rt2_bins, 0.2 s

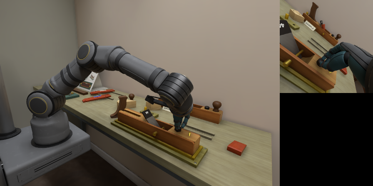R 321 -431 90, 17 16 -97, 98 -1 17, 7, tips 14 33 104, 18 52 107, 3 52 105. Base. Camera -122 -622 335, 74 62 -27, 65 -76 3

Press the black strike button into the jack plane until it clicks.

0 128 128 125 128 128 128 255 128 128 128 128 128 128 128 128 128 128 128 128
